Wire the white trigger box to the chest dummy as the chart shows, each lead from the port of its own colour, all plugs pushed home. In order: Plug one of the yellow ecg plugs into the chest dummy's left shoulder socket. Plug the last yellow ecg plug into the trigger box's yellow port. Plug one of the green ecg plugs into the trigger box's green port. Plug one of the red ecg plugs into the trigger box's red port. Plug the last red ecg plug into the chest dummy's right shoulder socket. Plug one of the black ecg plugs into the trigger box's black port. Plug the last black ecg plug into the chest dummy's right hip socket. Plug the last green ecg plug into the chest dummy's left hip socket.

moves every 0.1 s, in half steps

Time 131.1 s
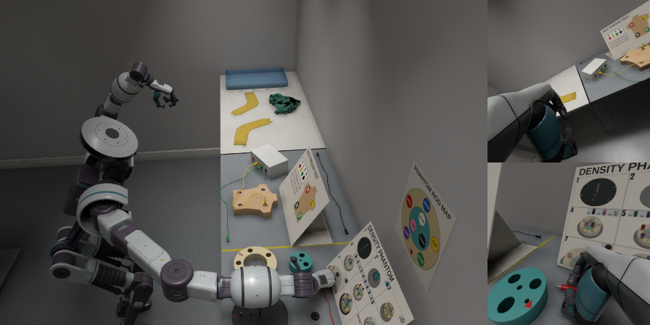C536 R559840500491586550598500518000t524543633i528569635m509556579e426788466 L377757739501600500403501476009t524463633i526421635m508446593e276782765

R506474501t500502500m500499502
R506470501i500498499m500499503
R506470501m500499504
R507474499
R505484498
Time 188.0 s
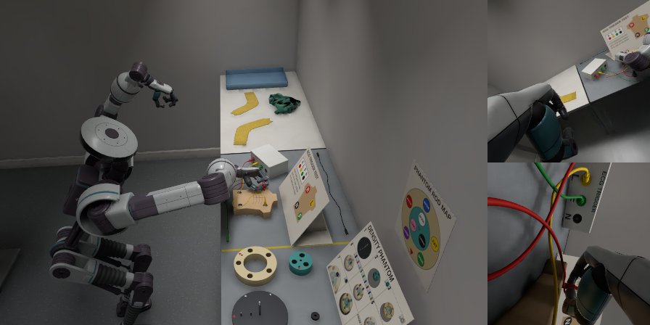C536 R512827635562536430577490563000t523544632i527569635m508555579e456756554 L377757739501600500403501476009t524463633i526421635m508446593e276782765

R502512496
hold
hold
hold
R501506498t503507497i501493497
R500502500t500499500i500499500e497490505
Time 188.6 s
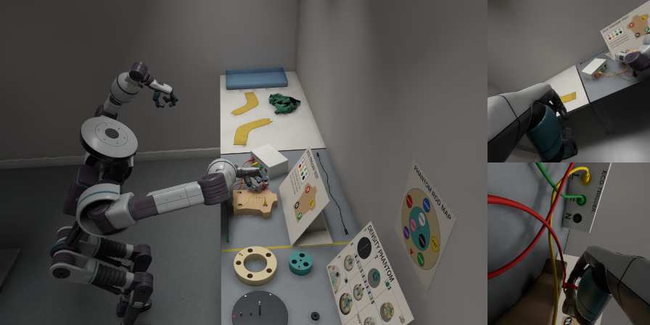C536 R512827635562536430577491563000t523544632i527570635m508555579e456756554 L377757739501600500403501476009t524463633i526421635m508446593e276782765

R500502500i500500499e497490505
R499500502i500501500e499498506
R488490512t500500499
R477478524t500499500i500501500
R471468532502500501500t500495500i499504499m500500501
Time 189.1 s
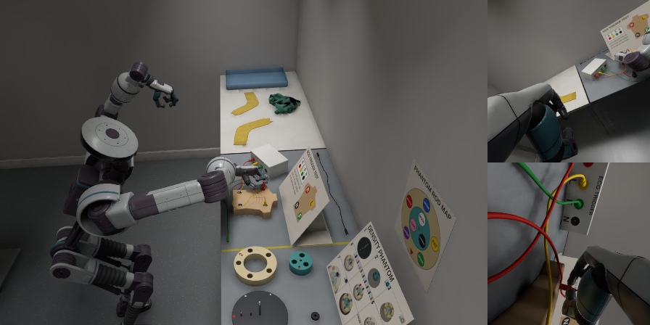C536 R509825637562536430577491563001t523542632i527571635m508555579e455754557 L377757739501600500403501476009t524463633i526421635m508446593e276782765

R473460532507502504500t501494501i499508500m500499506
R483440521521504508500t501496500m500500507e495478488
R492422507532506511500t501499500m500500507e493470463
R495414497542508514500t501500500m500500507e495476442
R494422495548508515500m500499506e498490432
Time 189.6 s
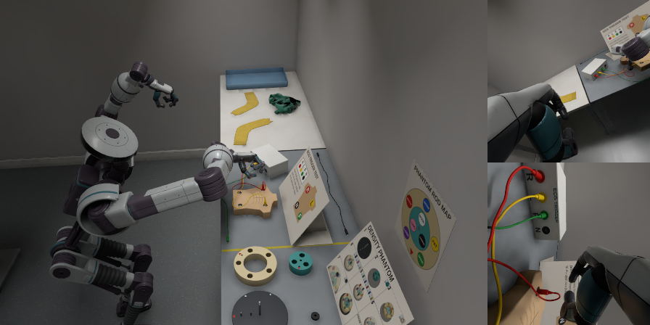C536 R505808642555555438580484557010t524537633i526579635m508555588e454748551 L377757739501600500403501476009t524463633i526421635m508446593e276782765

R495436493552508517500m500500504e499504433
R494446495551508518500m500500502e499510433
R490456493549510517500e500516437
R488460492550510516500e500522442
R488464492550508516500e498524437
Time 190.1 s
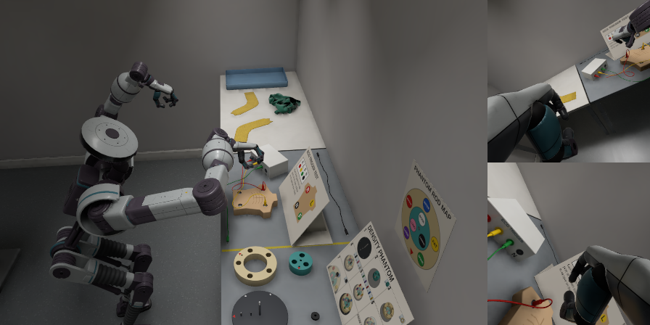C536 R501795642540586468588474539010t524537633i526579636m508554592e454751534 L377757739501600500403501476009t524463633i526421635m508446593e276782765

R488464492552508517500
R487470491551508518500
R488470492549508517500
R488474492549508517500e492534443
R487476491550508516500e491534440
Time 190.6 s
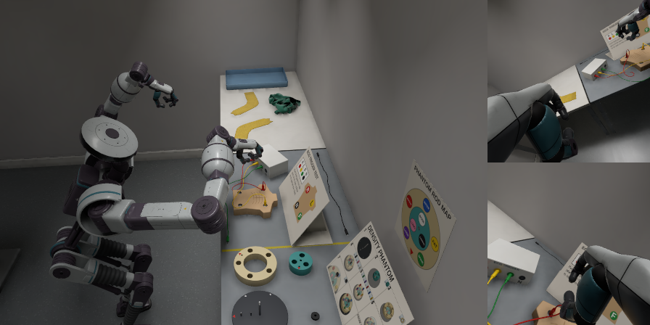C536 R497787642524597510595475520010t524537633i526579636m508554593e453760518 L377757739501600500403501476009t524463633i526421635m508446593e276782765

R487478491547508514500
R487480494542506514500
R491484496536506513500
R493492496526504511500
R496496498515502505500
